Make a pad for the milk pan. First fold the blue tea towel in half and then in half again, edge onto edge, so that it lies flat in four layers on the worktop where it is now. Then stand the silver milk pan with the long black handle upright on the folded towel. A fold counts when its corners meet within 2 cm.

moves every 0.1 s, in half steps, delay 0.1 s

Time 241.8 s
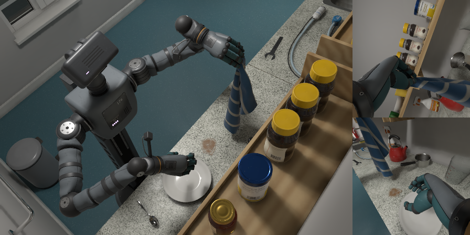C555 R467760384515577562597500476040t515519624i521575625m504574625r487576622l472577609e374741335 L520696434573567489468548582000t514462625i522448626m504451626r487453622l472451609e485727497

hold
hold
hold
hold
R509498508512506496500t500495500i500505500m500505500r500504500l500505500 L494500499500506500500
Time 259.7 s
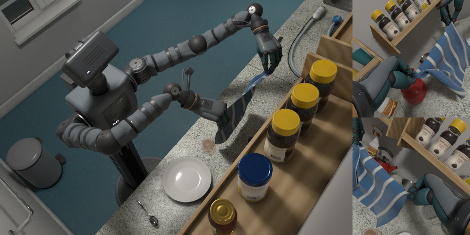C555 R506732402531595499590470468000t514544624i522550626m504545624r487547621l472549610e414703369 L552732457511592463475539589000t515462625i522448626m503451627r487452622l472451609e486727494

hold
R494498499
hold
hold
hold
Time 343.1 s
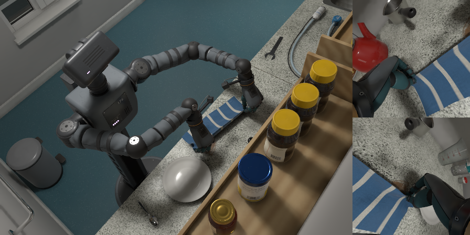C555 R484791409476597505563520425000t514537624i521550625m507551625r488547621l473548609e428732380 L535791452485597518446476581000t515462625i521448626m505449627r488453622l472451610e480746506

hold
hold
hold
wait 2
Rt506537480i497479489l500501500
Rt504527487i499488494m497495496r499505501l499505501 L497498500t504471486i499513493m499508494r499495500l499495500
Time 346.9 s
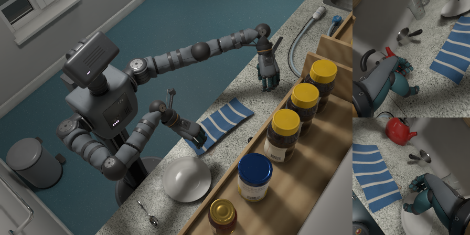C555 R475768407501600500596499470050t515514624i521579626m504580625r488580622l473582610e413723357 L553766467499600500483500599050t515486624i521421625m504421625r488420621l472418609e489731488

R498504507500486500500l500491500
R498508511500478500500t500506500i500494500m500495500r500495500l500490500
R499508516500472500500t500504500i500494500m500495500r500495500l500497500
R499508518500468500500t500504500i500495500m500495500r500495500l500498500
R499510518500466500500t500501500i500499500m500499500
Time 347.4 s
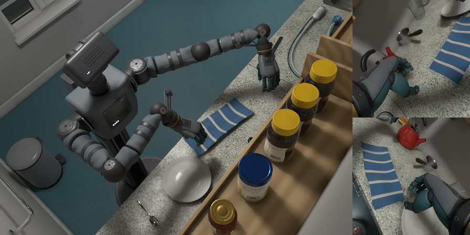C555 R476770410500600500599500489036t515521624i521572626m504573625r488573622l472574610e413725356 L553766467499600500483500599050t515486624i521421625m504421625r488420621l472418609e489731488

R499510518500466500500t500507499i500496499m500498499
R499510518500466500500t500501500i500499500m500499500
R499510518502466499500t500504499i500497499
R499510518502466499500t500499500i500501500m500499500
R499510516500468500500
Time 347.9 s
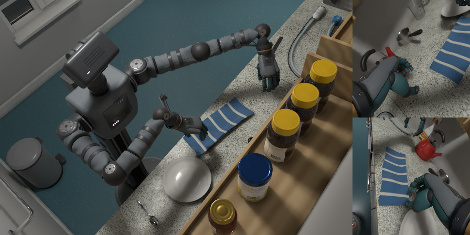C555 R477773415500600500598500522028t515526624i521568625m504570625r488570622l472572610e412729355 L553766467499600500483500599050t515486624i521421625m504421625r488420621l472418609e489731488

R499510516500468500500
R499512516502466499500
R498512514502466499500
R497522512499470498500
R498538517499476498500
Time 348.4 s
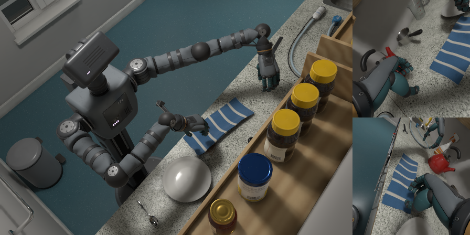C555 R477777419500600501586500551029t515525624i521569625m504569625r488570622l472572610e413733355 L553766467499600500483500599050t515486624i521421625m504421625r488420621l472418609e489731488

R498554514500486500500
R498562507
R496558501
R496546501500500500500
R497528500
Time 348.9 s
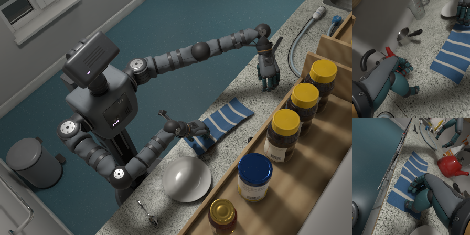C555 R477792422500600500581500559029t515525624i521569625m504569625r488570622l472572610e413741356 L553766467499600500483500599050t515486624i521421625m504421625r488420621l472418609e489731488

R497512500 L490498500
hold
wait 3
R496500498
R494502499
R496502501
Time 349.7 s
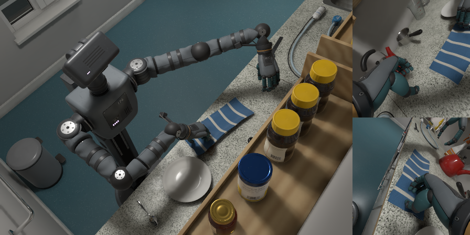C555 R478795421500600500581500559029t515525624i521569625m504569625r488570622l472572610e413743357 L552766467499600500483500599050t515486624i521421625m504421625r488420621l472418609e488731488

R493502498
R487502490
R481500484
R481502484
R485502486
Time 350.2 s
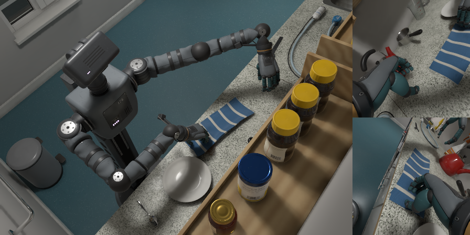C555 R476795420500600500581500559029t515525624i521569625m504569625r488570622l472572610e411744355 L552766467499600500483500599050t515486624i521421625m504421625r488420621l472418609e488731488

hold
hold
Rt500499501
hold
R496490501t500492500i500507500m500506500r500506500l500505500 L488498494500504500500t500505500i500495500m500495500r500495500l501498500
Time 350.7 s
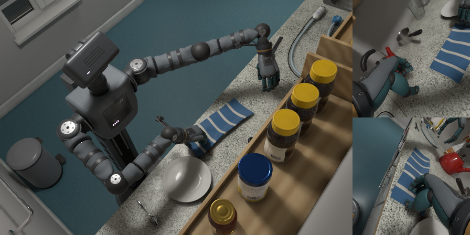C555 R474795418500600500581500559029t515525624i521569625m504569625r488570622l472572610e410744353 L552766467499600500483500599050t515486624i521421625m504421625r488420621l472418609e488731488

R497470502t500484500i500512500m500512500r500511500l500510500 L480498487500510500500t500506500i500494500m500494500r500494500l500495500
R506452515t500483500i500515500m500515500r500515500l500515500 L471496481500518497500
R523448541t500490500 L462496479500526497500
R536454563 L458496474500532500500
R542464571 L459496471498534501500l500499500
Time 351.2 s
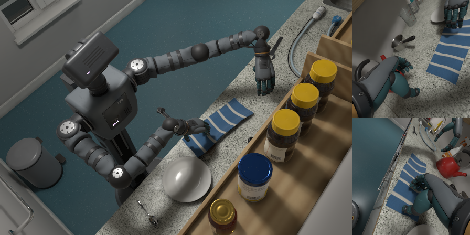C555 R478786424500600500581500559061t515508625i521585625m504585625r487585622l472588610e414739356 L547765462501600500500500600062t515491624i521415625m504415625r488414621l472413609e488735490

R539474566l500502499 L458494467500534500500
R532480556e532476561 L456494468500534500500
R521486539e522474543 L457494469500532500500
R508492517l499502499e509486523 L459494471500530500500
Rl499502499 L463496473500528500500e504506485
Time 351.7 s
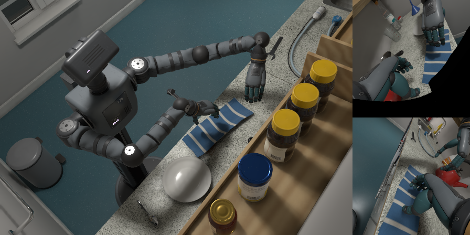C555 R488780439500600500581500559062t515508624i521585625m504585625r487586622l473587610e424732372 L537764454501600500531499595062t515492624i521415625m504415625r488414621l472412609e488737489

L469496478500524500500e503500488
Rl500502499 L476494485500516500500e502492493
Rl500503499
hold
L496500501498500501500
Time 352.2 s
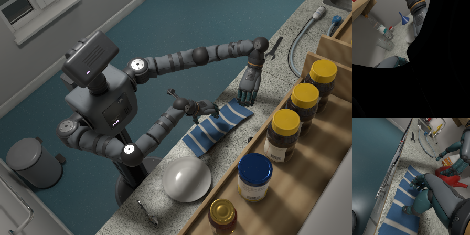C555 R488780439500600500581500559062t515508624i521585625m504585625r487586622l473585610e425731373 L532764450501600500546499589062t515492624i521415625m504415625r488414621l472412609e488738488

hold
Rl499503499
R501502504 L488502494500504500500
R512510513500498497500 L480510483501512502500
R521518522500496497500 L471520471501520502500e503506488
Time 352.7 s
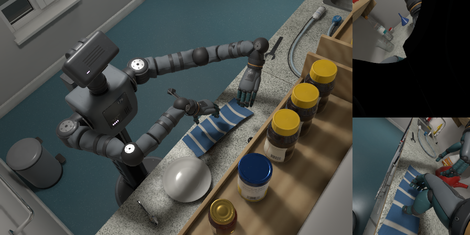C555 R489780440500600500581500559062t515508624i521585625m504585625r487586622l473585610e425731373 L531764449500600500548500588062t515492624i521415625m504415625r488414621l472412609e488738488

R525524524500496497500 L464528462501526502500e503508488
R524522522 L461532457502530503500e505506479
R518516517502500499500 L458532454501532504500
R510510510 L457532455501530504500
R504504505 L456536458501530504500e503512473
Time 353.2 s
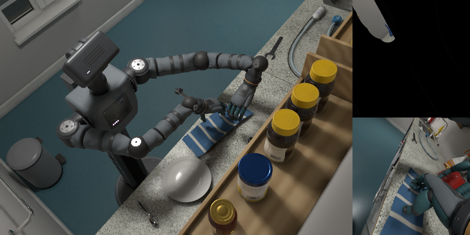C555 R496786445501600501579498561062t515508624i521585625m504585625r487586622l473585610e428736382 L522773438497600502570501572062t515492624i521415625m504415625r488414621l472412609e489741485

R498500501 L455538463500524503500e499512488
L456542471
L458544481500502500500
L468536487
L476524491
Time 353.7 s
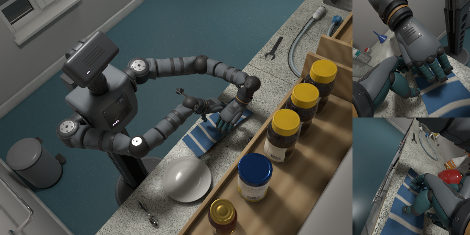C555 R496786446502600501579498561062t515508624i521585625m504585625r487586622l473585610e428736383 L511784430496600503579501561062t515492624i521415625m504415625r488414621l472412609e488746484

L486510495
hold
hold
R496518501 L498518501
R496536501 L500536503
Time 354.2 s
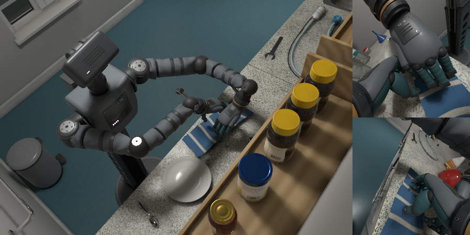C555 R496787446502600501579498561062t515508624i521585625m504585625r487586622l473585610e428736383 L509787429496600503579501561062t515492624i521415625m504415625r488414621l472412609e488748485

R497536500 L498536501
R497528500 L497526500
R494516499 L496514501500500500500
hold
hold
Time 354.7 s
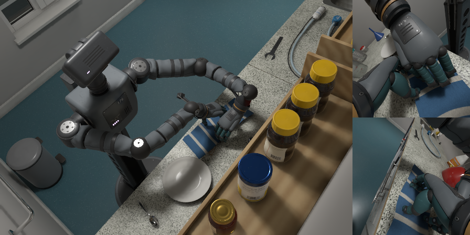C555 R496795446501600501579498561062t515508624i521585625m504585625r487586622l473585610e428741384 L509795430496600503579502561062t515492624i521415625m504415625r488414621l472412609e487751485

hold
L496500501
R497502500 L496502501
R497504500 L496502501
R496504501 L497502500
R494504499 L497502500
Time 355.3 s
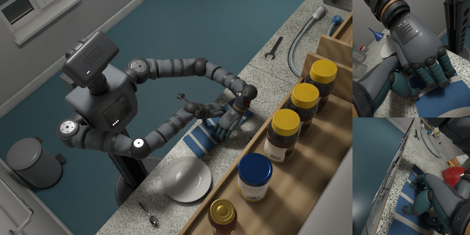C555 R496795446502600501579498561063t515508624i521585625m504585625r487586622l473585610e428741384 L509795430496600503579502561062t515492624i521415625m504415625r488414621l472412609e487751485

L496502501
R496506498 L496502501
Rt501501500 L497504500
Rt500505500i500494500m500495500r500495500l499501499 Lt500494500i500505500m500505500r500505500l500506500
R497506500l499501499 L496506501
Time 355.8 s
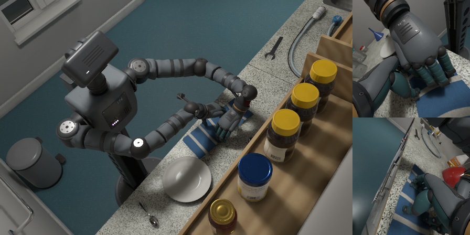C555 R496795446501600501579498561062t515508624i521585625m504585625r487586622l473585610e428741384 L509795430496600503579502561062t515492624i521415625m504415625r488414621l472412609e487751485

Rt500505500m500495500r500495500l499501499 Li500505500m500505500r500505500l500506500
R497506500t500506500i500495500m500495500r500495500l499503498 Lt500494500i500505500m500505500r500505500l500506500
Ri500495500m500495500r500495500l499503498 Li500505500m500505500r500505500l500506500
Ri500495500m500495500r500495500l499505498 Li500505500m500505500r500505500l500506500
Rt501506500i500495500m500495500r500495500l499508498 Lt500495500i500505500m500505500r500505500l500506500
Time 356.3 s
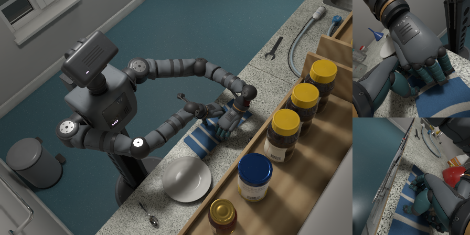C555 R496795446501600501579498561051t514510624i521577625m504577625r488577622l473582611e428741384 L509795430496600503579501561050t515488624i521423626m504422625r488423621l472423609e487751485

Ri500495500m500495500r500494500 Lt500495501i500505500m500504501r500505500l500506500
Rt501506500i500495500m500495500r500494500 Lt500495501i500505500m500504501r500505500l500506500
Rt501506500i500495500m500495500r500494500 Lt500495500i500506500m500505500r500505500l501505500
Ri500495500m500495500r500494500 L497506500t500494500i500506500m500506500r500505500l501505500
Rt500505500i500495500m500495500r500494500 Lt500494500i500506500m500506500r500505500l500505500
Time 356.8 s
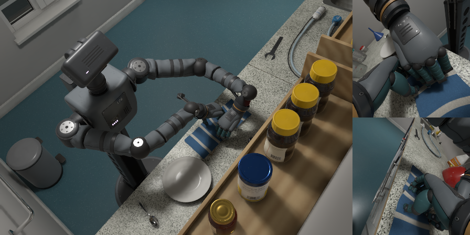C555 R496795446501600501579498561040t515514624i521570625m504569625r488569622l472590609e428741384 L509795430496600503579501561040t515485625i521431626m504429625r488431621l472432609e487751485

Rt500505500i500495500m500495500r500494500 Lt500494500i500506500m500505500r500505500l500505500
Rt500505500i500495500m500495500r500494500 Lt500493500i500506500m500505500r500505500l500505500
Rt501505500i500495500m500495500r500494500 Lt500493500i500506500m500505500r500505500l500505500
Rt501505500i500495500m500495500r500494500 Lt500493500i500506500m500505500r500505500l500505500
Rt501505500i500495500m500495500r500494500 Lt500493500i500506500m500505500r500505500l500505500
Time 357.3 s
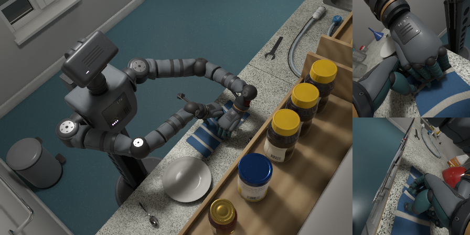C555 R496795446501600501579498561029t514518624i521563625m504562625r488559622l472590609e428741384 L509795430496600503579501561026t515479625i521440626m504437625r488438622l472440609e487751485

Rt501505500i500495500m500495500r500494499 Lt500492500i500507500m500505500r500505500l500505500
Rt501505500i500494500m500495500r500494499 Lt500492500i500507500m500505500r500505500l500505500
Rt500505500i500494500m500495500r500494500 Lt500491499i500508499m500506500r500505500l500505500
Rt500505500i500494499m500494499r500495500 Lt500496499i500509498m500506500r500505500l500505500
Rt500506500i500493499m500494499r500495500 Li500505499m500506500r500505500l501504500
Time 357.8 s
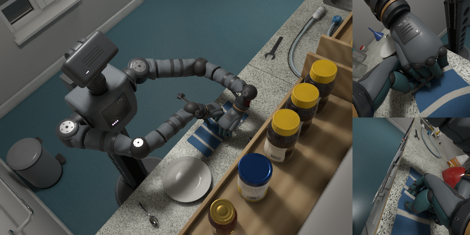C555 R496795446502600501579498561019t514522624i521556626m504556626r487552622l472590609e428741384 L509795430496600503579501561014t515474626i522446627m504444626r488446622l472448609e487751485

Rt501503500m500494499 Lm500506500r500505500
R496506498t501501500i500495500m500495500 Lm500506499r500505500
Ri500496499m500495500 Lt500486497i499508497m500502498
Rt501511498i499497499m500499499 Lt502472492i498515494m501505497
R496508498t502526493i498490496m500495497l501499500 L497508502t504460484i497522490m501508495
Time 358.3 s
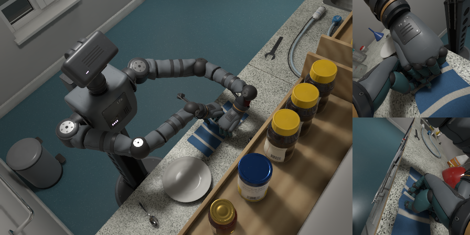C555 R496795446502600501579498561011t515522625i521548625m504549626r487550623l472590609e428741384 L509795429496600503579502561007t516472625i522450626m504451625r488453622l473451609e487751485

Rt504539486i498484492m501492495r502493496 Lt504461482i496522489m501508496
Rt505539484i498482491m501490495r502492496l501498500 Lm500509495
Ri499482490m501489494l500498501 Li497523488m500510495
Rt505535484r501494497l500497501 Lt504464482
Rt505536484i498481490m501488494 Lt504464482m503510495
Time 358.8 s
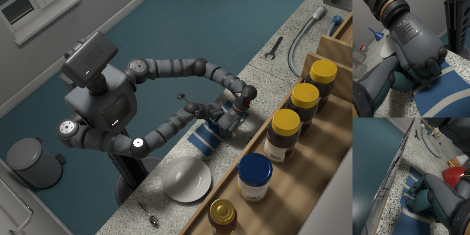C555 R496795446502600501579498561002t514531623i521547625m505549625r488549623l473588609e428741384 L509795429496600503579502561000t515466624i521449626m502452625r488453622l473451609e487752485

Rr501494497l500501500 Li497524488
Ri498480490l500501500 Lt505464482
Rt506537483i498479489
Rm503488494l500501500 Lm503511495
R494498499 L497498502
R494482499 L498480501t504463482
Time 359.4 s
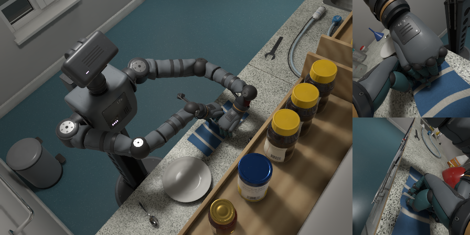C555 R496795446502600501579498561002t514531624i521548625m502549626r487549622l472588610e428741384 L509795429496600503579502561000t515465624i521449626m502452625r488453622l473451609e487752485

R494466499500502500500m500487493 L498464501
R492456499 L496456501500500500500m503511494
R492458499 L496456501
R494464499 L496462501
R497476500 L497474500
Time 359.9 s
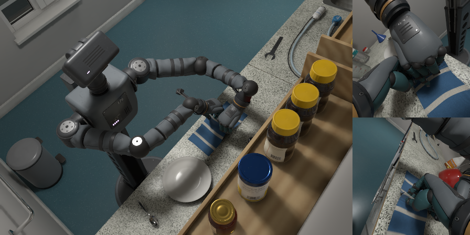C555 R496787446501600501580498561002t514531624i521548625m504549626r487548622l472588610e428736383 L509787430495600503579502561000t516465624i522449626m504452626r488453622l473451609e488749485

hold
hold
R494500499
hold
hold
R506478505506502491500 L510478507502500496500
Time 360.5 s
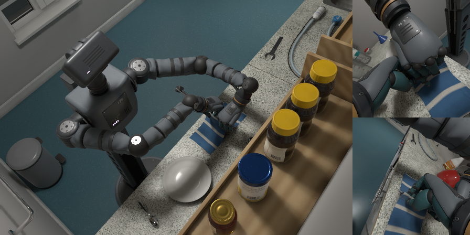C555 R496784446501600501580498561002t514531624i521548625m504549626r487548622l472588610e428735383 L509784430495600503579502562000t516465624i522449626m505451626r488453622l473451609e488748485

R518456511512502483500 L522456513506500491500
R525448514517500480500 L525446517509500488500
R526444515518500477500e499492498 L528444517509500488500e508454481
R526444515519502476500e499484498 L528442517509500488500e510442480
R528442517519502476500e498490501 L528442517509500488500e506442478
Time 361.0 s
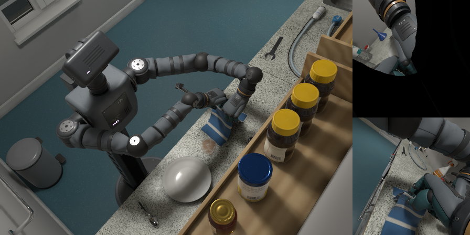C555 R504772449518597513578477559002t514532624i521548625m504549626r487549622l472588610e428733382 L517772433504600509578492562000t516465624i522449626m505452626r488453622l473451609e489740482

R526444515518500477500e501494504 L528444517509502488500e504444472
R526446515519500478500e500488507 L528444517509502488500e500446470
R522452513517500480500e502490509 L522452513509500488500e500452470
R517462510512500483500 L517464512507500492500e495458474
R509478506508502491500 L508478507504500495500t504463481e497472482
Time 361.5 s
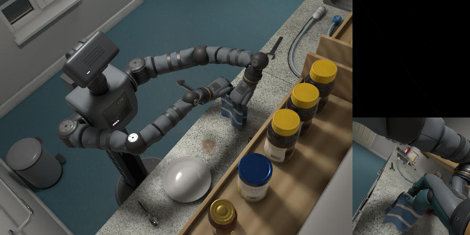C555 R512758454537589528570454554002t515532624i521549625m503549627r487549622l472588610e428729382 L525757438513598517577479560000t516465624i522449626m505452626r488453622l473451609e490726477

hold
hold
hold
hold
hold
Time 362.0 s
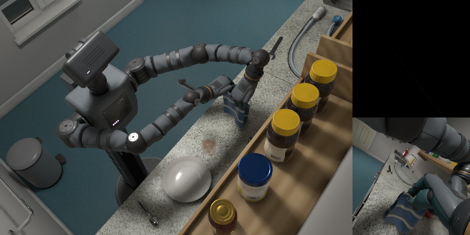C555 R514756455539587530570451552002t514532624i521549625m503549627r487549622l472588610e428729383 L527756439515597518576477560000t516465624i522449626m505452626r488453622l473451609e489722476

hold
hold
hold
hold
hold
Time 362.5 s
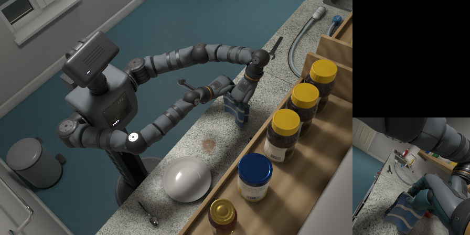C555 R514756455539587530570451552002t514532624i521549625m503549627r487549622l472588610e428729383 L527756439515597518576477560000t516465624i522449626m505452626r488453622l473451609e489722476

hold
hold
hold
hold
hold
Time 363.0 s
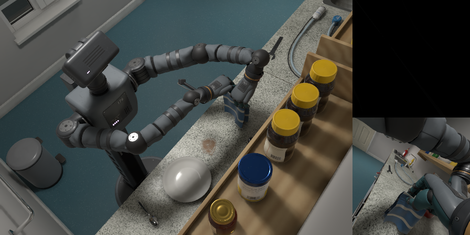C555 R514756455539587530570451552002t514532624i521549625m503549627r487549622l472588610e428729383 L527756439515597518576477560000t516465624i522449626m505452626r488453622l473451609e489722476

hold
hold
hold
hold
hold
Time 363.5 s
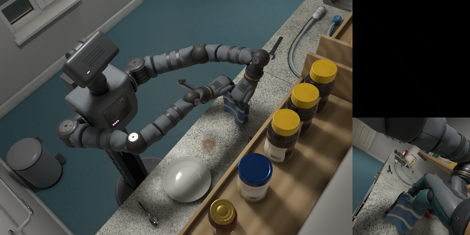C555 R514756455539587530570451552002t514533624i521549625m503549627r487549622l472588610e428729383 L527756439515597518576477560000t516465624i522449626m505452626r488453622l473451609e489722476

hold
hold
hold
hold
hold
